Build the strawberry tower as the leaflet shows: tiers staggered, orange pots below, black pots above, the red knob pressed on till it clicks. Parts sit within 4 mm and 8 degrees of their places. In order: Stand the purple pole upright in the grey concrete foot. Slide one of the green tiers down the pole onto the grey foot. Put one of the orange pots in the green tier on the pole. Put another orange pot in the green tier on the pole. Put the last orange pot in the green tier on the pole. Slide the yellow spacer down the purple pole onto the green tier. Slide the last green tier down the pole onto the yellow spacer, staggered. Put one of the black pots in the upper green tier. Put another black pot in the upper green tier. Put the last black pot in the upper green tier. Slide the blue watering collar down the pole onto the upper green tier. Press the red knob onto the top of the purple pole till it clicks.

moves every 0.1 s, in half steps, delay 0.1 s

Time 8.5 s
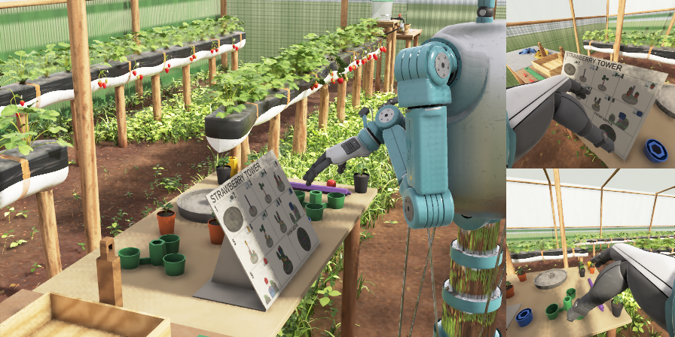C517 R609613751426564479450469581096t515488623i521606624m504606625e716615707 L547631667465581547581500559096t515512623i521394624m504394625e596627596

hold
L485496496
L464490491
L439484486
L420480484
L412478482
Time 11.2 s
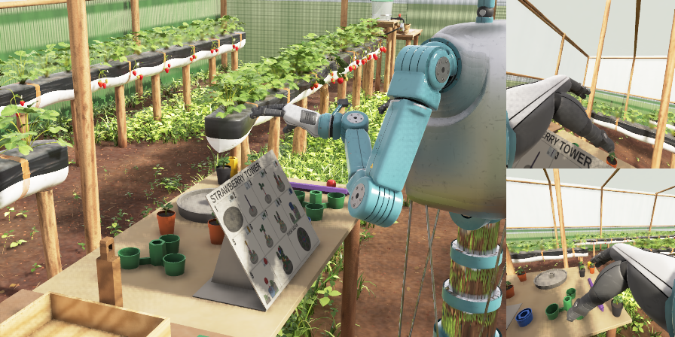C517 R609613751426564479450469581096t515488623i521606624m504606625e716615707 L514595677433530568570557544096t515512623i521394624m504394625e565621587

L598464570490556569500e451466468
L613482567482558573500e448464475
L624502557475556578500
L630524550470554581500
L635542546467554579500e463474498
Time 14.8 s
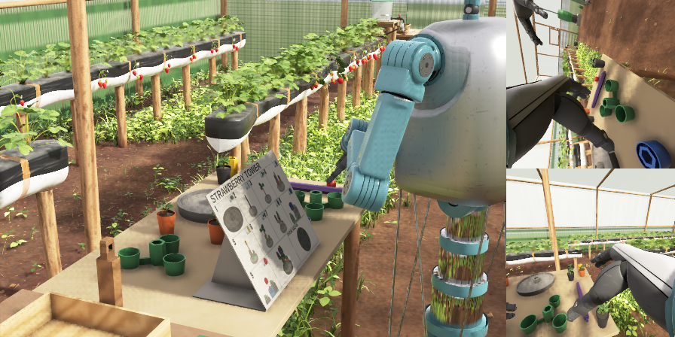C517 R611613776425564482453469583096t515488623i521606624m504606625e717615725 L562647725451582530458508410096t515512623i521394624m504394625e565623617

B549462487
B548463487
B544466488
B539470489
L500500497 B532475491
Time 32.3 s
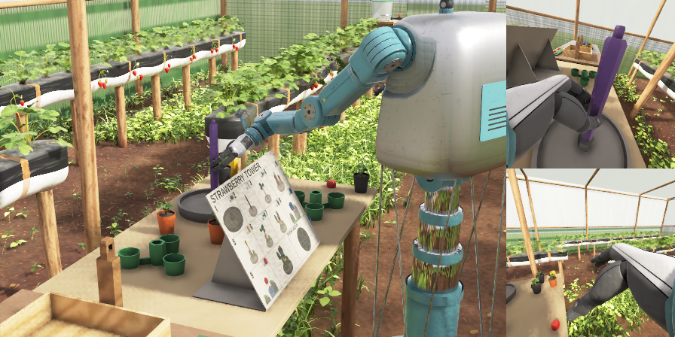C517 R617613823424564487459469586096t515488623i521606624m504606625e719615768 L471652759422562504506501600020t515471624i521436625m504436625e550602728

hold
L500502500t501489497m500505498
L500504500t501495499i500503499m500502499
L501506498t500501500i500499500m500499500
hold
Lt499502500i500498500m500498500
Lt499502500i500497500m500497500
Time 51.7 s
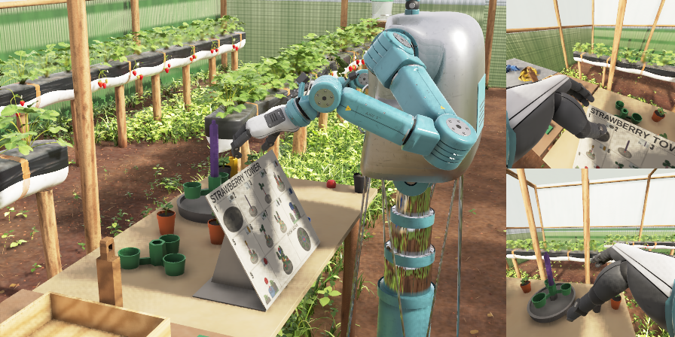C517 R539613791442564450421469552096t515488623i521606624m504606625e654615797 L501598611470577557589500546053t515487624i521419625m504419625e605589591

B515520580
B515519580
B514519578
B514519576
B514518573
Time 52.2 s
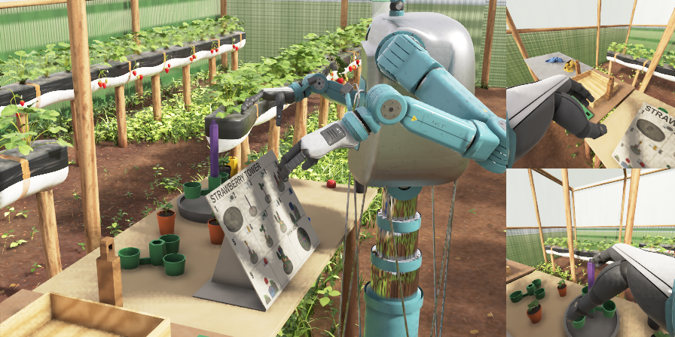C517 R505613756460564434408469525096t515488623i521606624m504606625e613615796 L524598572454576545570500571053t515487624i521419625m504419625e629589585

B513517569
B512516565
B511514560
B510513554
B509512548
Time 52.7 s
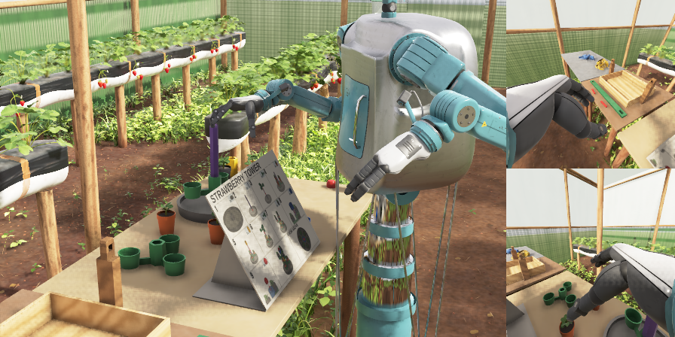C517 R485613715480564426405469498096t515488623i521606624m504606625e574615784 L555598545443576530547500588053t515487624i521419625m504419625e653589587

B509510542
B507508535
B505506527
B504505520
B503503512
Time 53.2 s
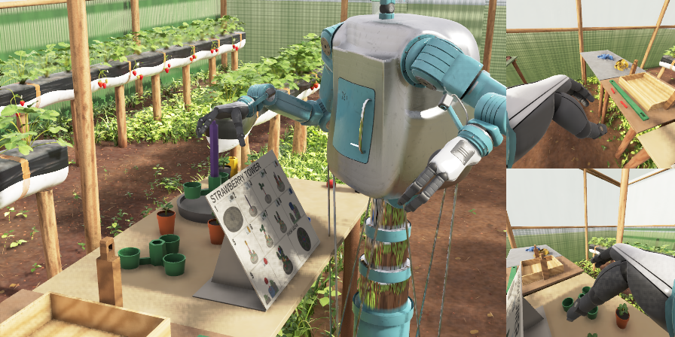C517 R479613695490564424406469486096t515488623i521606624m504606625e561615776 L571598535440576523535500593053t515487624i521419625m504419625e662589590

B501501505
hold
hold
hold
hold
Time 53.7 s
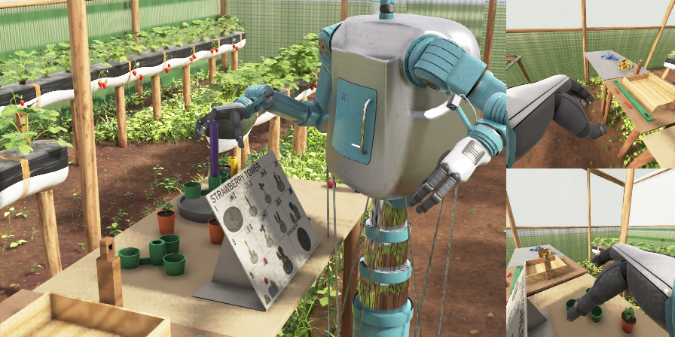C517 R479613692492564423406469484096t515488623i521606624m504606625e559615774 L574598534439577521533500594053t515487624i521419625m504419625e664589590

hold
hold
R491510505505504497500t500502501i500498501m500497500
R477524509512510495500t500508501i500492501m500492500
R465538515519514492500t500511501i500489501m500488500
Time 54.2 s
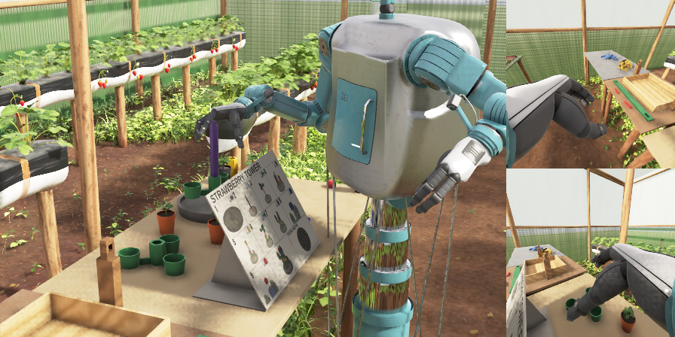C517 R477614692491566426406471485096t515489624i521604625m504604625e558616773 L574598534439577521533500594053t515487624i521419625m504419625e664589590

R458546520524516489500t500512500i500488500m500488500
R454550522527520486500t500505501i500498500m500499500
R451550522529520487500t500518501i500489501m500495500
R449552521527520489500t500502500i500499500m500499500
R449552521527520489500t500513499i500492500m500494500
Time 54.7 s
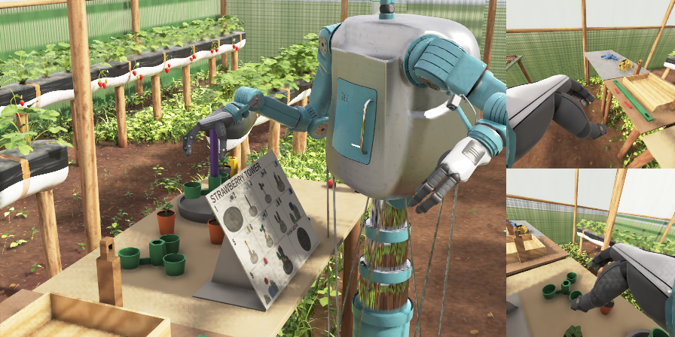C517 R465628698489582444402483495066t515509626i521588626m504592625e549619765 L574598534439577521533500594053t515487624i521419625m504419625e664589590

R449552521530520488500t500494499i500502499m500498500
R449552521530520488500
R449552521529520487500
R449552521529520487500
R449554521527520489500i500501500
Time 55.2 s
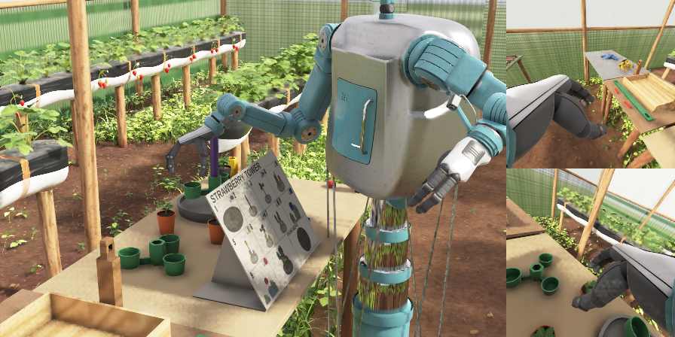C517 R453641704490594467401493509069t515505624i521589625m504590625e539620758 L574598534439577521533500594053t515487624i521419625m504419625e664589590

R449554521527520489500
R452550520527520489500
R456544519525518492500
R467534512518512494500
R478524508512508495500
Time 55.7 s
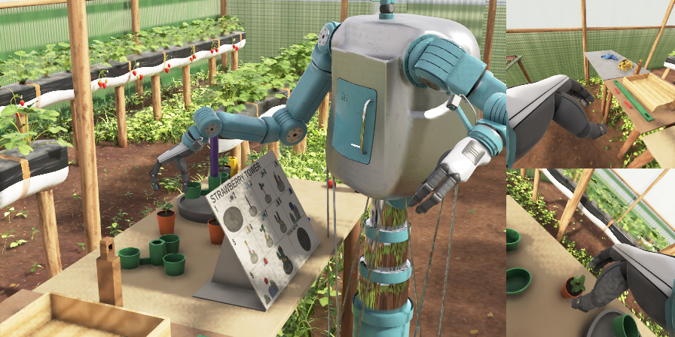C517 R440655711497600493404499526071t515504624i521590625m504590625e527618746 L574598534439577521533500594053t515487624i521419625m504419625e664589590

R489512504
hold
hold
hold
hold
R499518502
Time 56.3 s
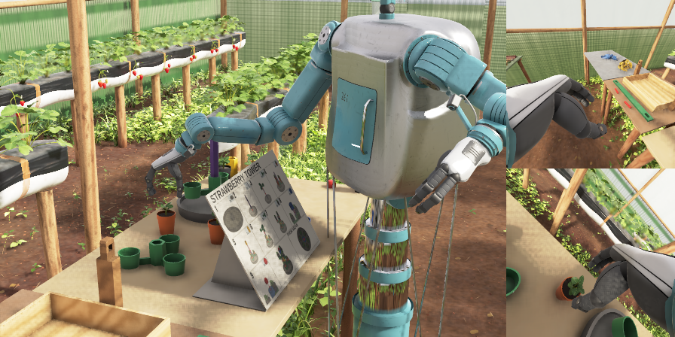C517 R437659712500600498405500530071t515504624i521590625m504590625e524617743 L574598534439577521533500594053t515487624i521419625m504419625e664589590

R499538502
R500550500
R500554500
R500552500
R500546500502500501500
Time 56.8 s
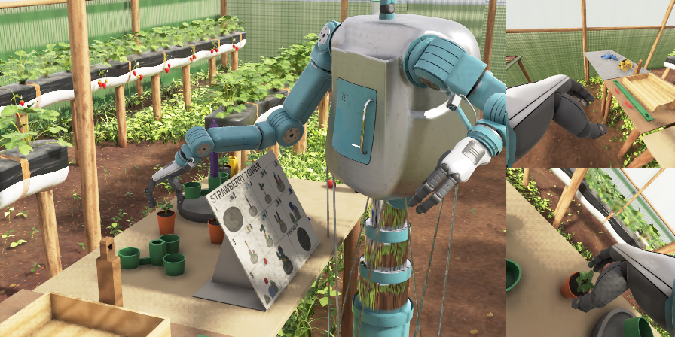C517 R437670712500600498405500530071t515504624i521590625m504590625e525618741 L574598534439577521533500594053t515487624i521419625m504419625e664589590

R500536500
R500528500
R498516499
hold
hold
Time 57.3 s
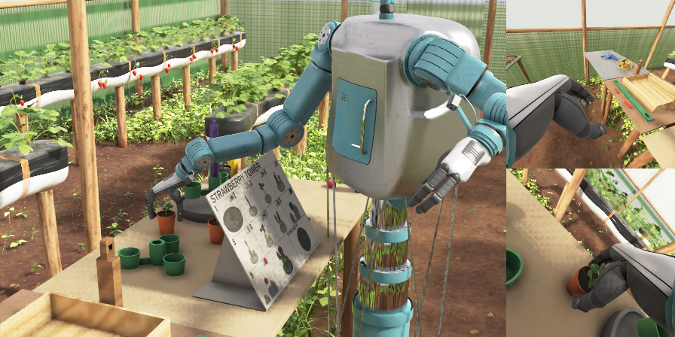C517 R436677712499600499405500530071t515504624i521590625m504590625e525618739 L574598534439577521533500594053t515487624i521419625m504419625e664589590

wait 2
Rt500505500i500495500m500495500
hold
Rt500505500i500495500m500495500
Rt500504500i500495500m500495500
Rt500504500i500495500m500495500
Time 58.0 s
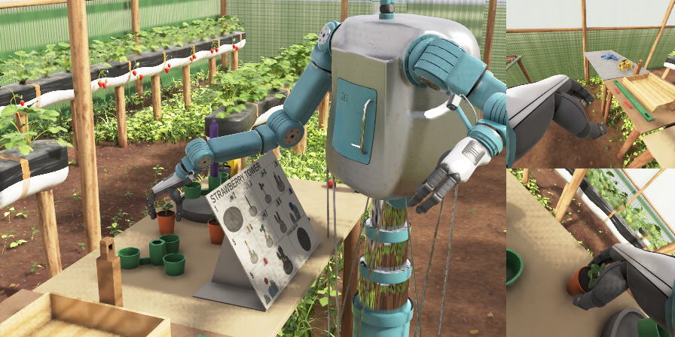C517 R436677712499600499405500530060t515509624i521584625m504584625e525618739 L574598534439577521533500594053t515487624i521419625m504419625e664589590

Rt500504500i500495500m500495500
Rt500504500i500495500m500495500
Rt500504500i500495500m500495500
Rt500499500i500501500m500495500
Rt500501500i500499500m500499500
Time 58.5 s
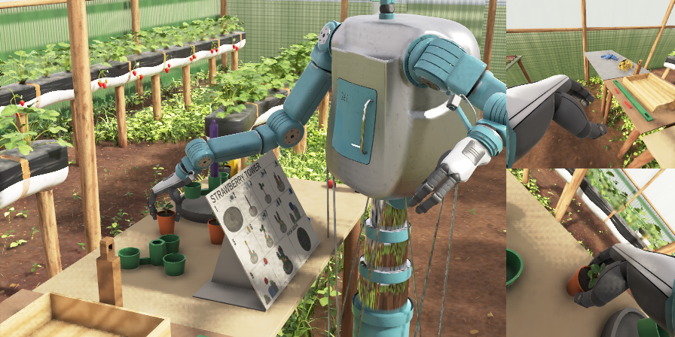C517 R436677712499600499405500530050t515512625i521578625m504576626e525618739 L574598534439577521533500594053t515487624i521419625m504419625e664589590

Rt500505500i500497500
Rt500511499i500494499m500499499
Rt500512499i500493499m500497499
hold
R500488500t501511499i500492499m500495499
R500466500
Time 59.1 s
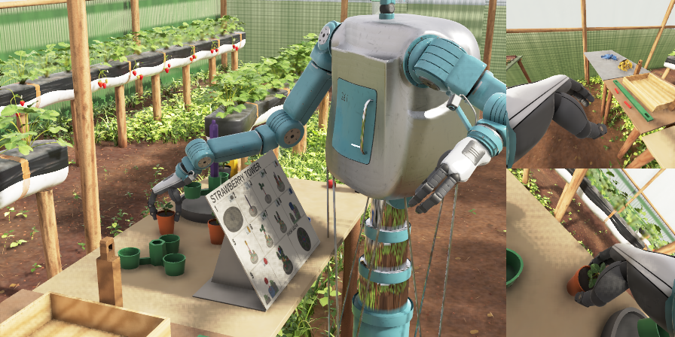C517 R436677712499600499405500530048t515514624i521577625m504576625e525618739 L574598534439577521533500594053t515487624i521419625m504419625e664589590

R501444506500504500500
R500426516500512500500e496496517
R501426534500522500500e493494518
R500440554500530500500
R498456568500536500500
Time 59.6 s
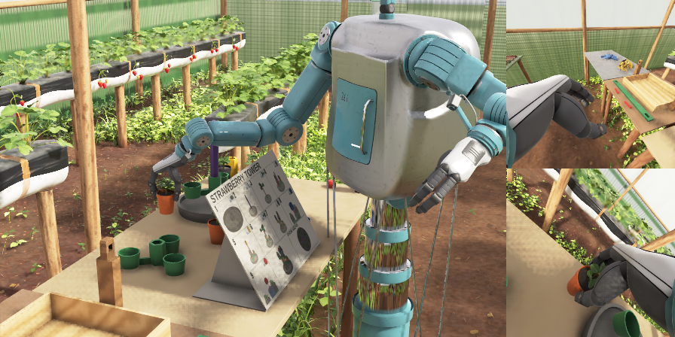C517 R436661717499600499409499541047t515514624i522577625m504575625e525617743 L574598534439577521533500594053t515487624i521419625m504419625e664589590

R498464576500538500500
R499466577500536500500
R499466577501536498500
R499466574501536498500
R497468570500532500500
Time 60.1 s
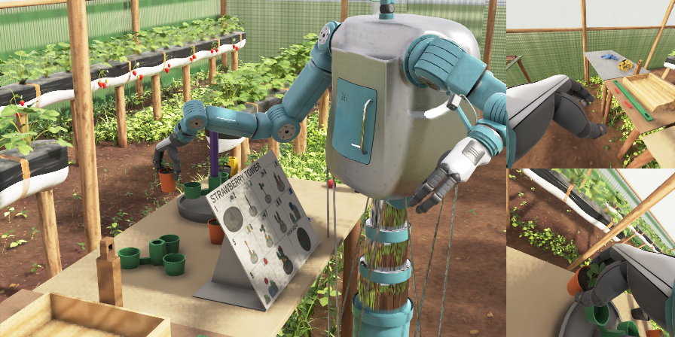C517 R436651738499600499428500569047t515514624i522577625m504575625e523616746 L574598534439577521533500594053t515487624i521419625m504419625e664589590

R499474558500526500500
R500482541500520500500
R501488524500512500500
hold
R499498502
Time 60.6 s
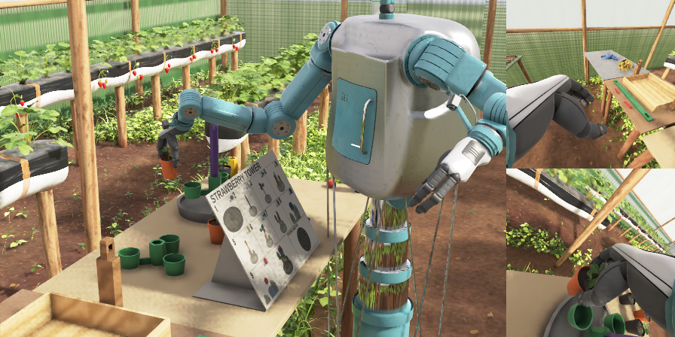C517 R436646749498600498442500581047t515514624i522577625m504575625e521614749 L574598534439577521533500594053t515487624i521419625m504419625e664589590

R498500499503500500500
hold
R500500500500500500500
hold
hold
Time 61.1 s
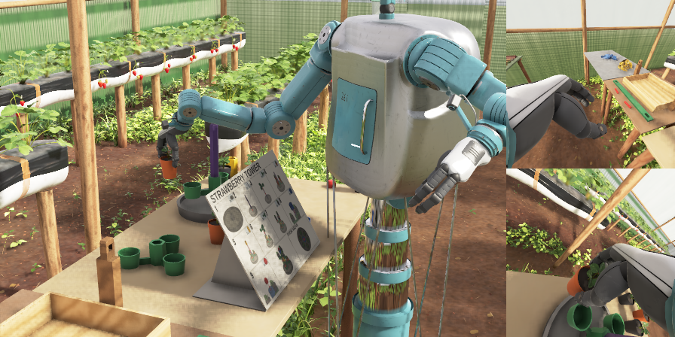C517 R436646749498600499442500581047t515514624i522577625m504575625e520614749 L574598534439577521533500594053t515487624i521419625m504419625e664589590

R520504504
R541508507t502511498i499493499e535516524
R555510512
R557514513
R554520513
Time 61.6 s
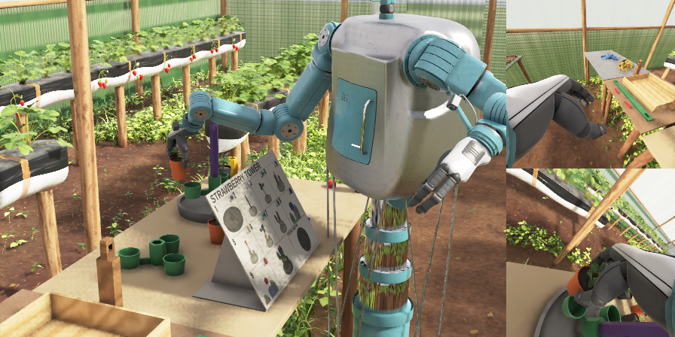C517 R445648751498600499442499581047t516514624i521577625m504575625e527617752 L574598534439577521533500594053t515487624i521419625m504419625e664589590

R546528510
R529540506
R513548503
R504544501
R500534500
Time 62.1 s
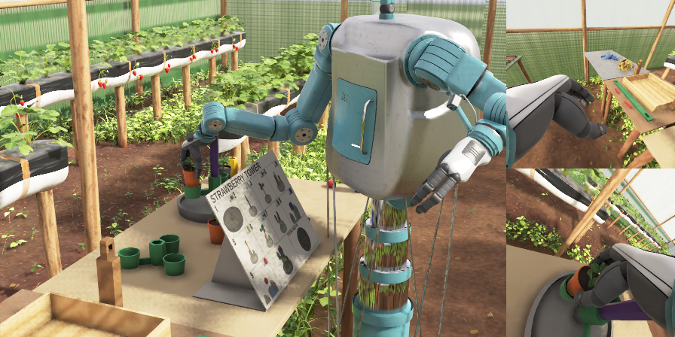C517 R453657753498600499442500581047t516514624i521577625m504575625e538620755 L574598534439577521533500594053t515487624i521419625m504419625e664589590

R498526499
R500518500
R501510498t500511499
hold
R500500500
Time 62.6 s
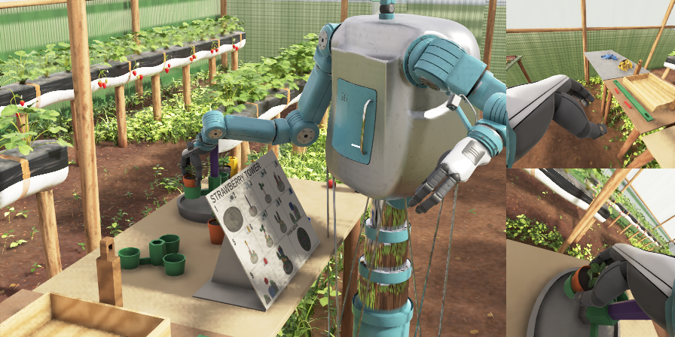C517 R453663753498600499442500581047t516514624i521577625m504575625e539621754 L574598534439577521533500594053t515487624i521419625m504419625e664589590

hold
Rt500508500i500495500m500498500
Rt500503500i500498500m500499500
R500500500499500502500t500499500i500501500m500501500
Ri500501500m500501500
Rt500498500i500502500m500502500
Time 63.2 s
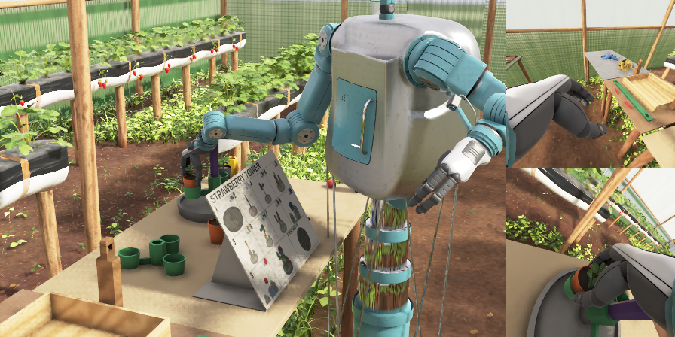C517 R453663753498600499442500581050t516512624i521578625m504576625e539621754 L574598534439577521533500594053t515487624i521419625m504419625e664589590

Rt500498500i500502500m500503500
R500496500501500498500t500495500i500505500m500507500
R500476500t500491500i500510500m500512500
R499452502t500493500
R496428505499502502500e480488515
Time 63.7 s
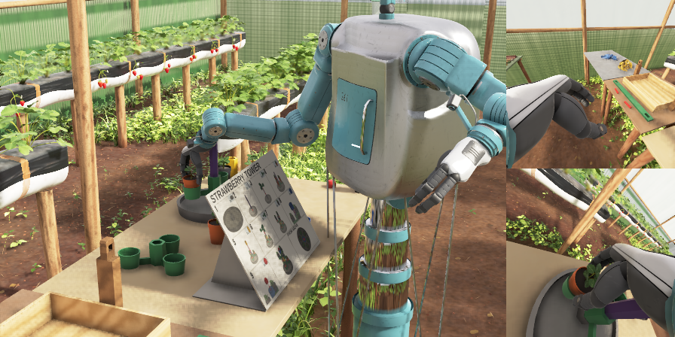C517 R453659753498600499442500581066t515505624i521587625m504587626e539621754 L574598534439577521533500594053t515487624i521419625m504419625e664589590

R485412511497504503500t500499500
R463418526498508506500
R442436543498510509500
R436454562497512510500
R445464576495514512500
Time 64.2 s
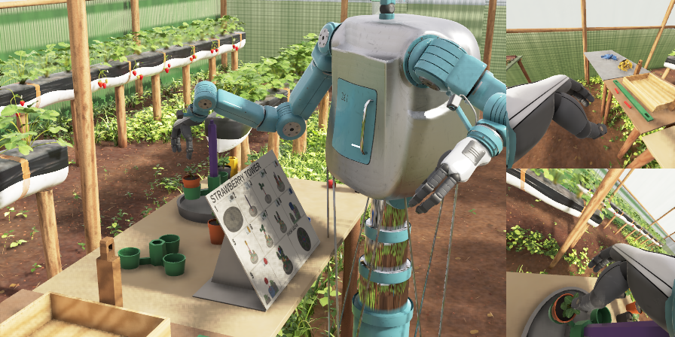C517 R444640760493600497447498585071t515503624i521590625m504590625e529616757 L574598534439577521533500594053t515487624i521419625m504419625e664589590

R475474588497512513500
R505482598498512512500
R533490599498512512500
R548494596497512513500e557504547
R556498593497514513500e564504542
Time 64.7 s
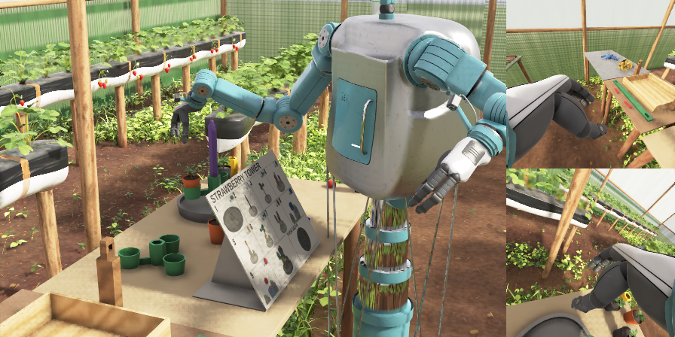C517 R442634785482598496458496591071t515503624i521590625m504590625e529613765 L574598534439577521533500594053t515487624i521419625m504419625e664589590

R560500591497514510500
R563500588497512510500
R563500588497512510500
R563502588498514512500
R563502588498514512500
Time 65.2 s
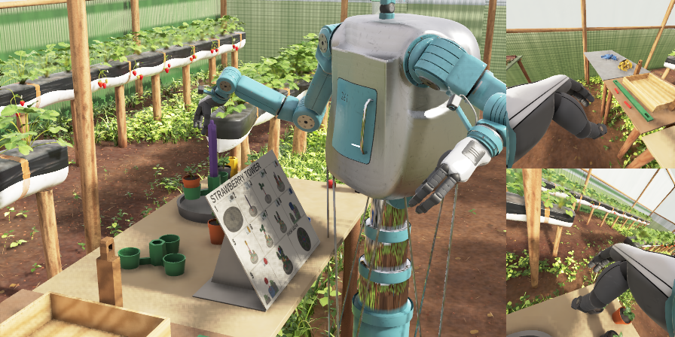C517 R458634809471595495469496595071t515503624i521590625m504590625e546614773 L574598534439576521533500594053t515487624i521419625m504419625e664589590

R563502588497512510500
R563502588497512510500
R564504586497514510500e544496513
R564508583498514512500e542494511
R570516576498514512500
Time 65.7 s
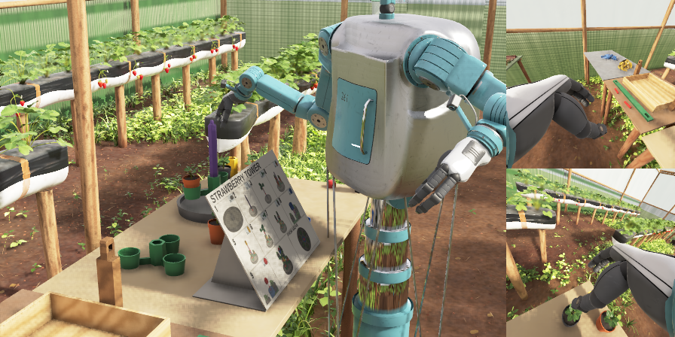C517 R475634833460592496481496598071t515503624i521590625m504590625e559614777 L574598534439577521533500594053t515487624i521419625m504419625e664589590

R578526566497512510500
R584538549497512510500
R587552530497514510500
R583564506498514512500
R577570488498512512500
